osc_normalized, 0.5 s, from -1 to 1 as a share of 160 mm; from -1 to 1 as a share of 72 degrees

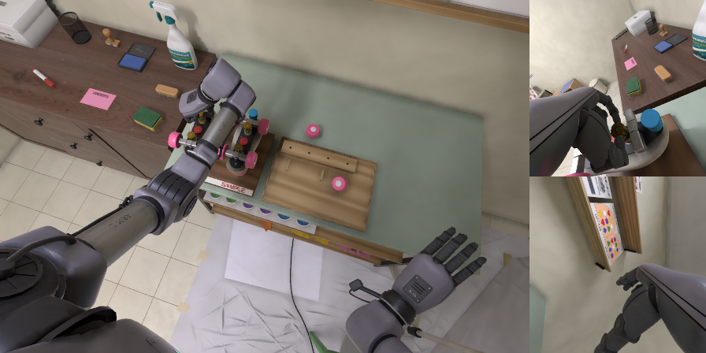R 444 -256 299, 75 -49 -44, 58 16 80, 96, tips 15 -12 123, 26 105 124, 5 106 125, -16 106 122, -40 102 103. L 500 470 158, 0 0 -100, 48 -88 0, 11, tips 15 -27 108, 22 -62 109, 5 -44 67, -11 -40 60, -27 -39 54. Base. Head 33 69. Camera 207 30 869, 30 20 -93, 54 -84 0

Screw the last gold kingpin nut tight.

[0.000, 0.000, 0.000, 0.000, 0.000, 0.000, -1.00, 0.000, 0.000, 0.000, 0.000, 0.000, 0.000, 0.000, 0.000, 0.000, 0.000, 0.000, 0.000, 0.000, 0.000, 0.000, 0.013, 0.019, -0.003, -0.005, -0.007, -0.657, 1.00, 0.002, -0.012, 0.004, 0.000, 0.013, 0.001, 0.000, -0.005, -0.013, -0.001, -0.009, -0.012, -0.002, -0.007, -0.016, 0.000, 0.000, 0.000, 0.000, 0.000]
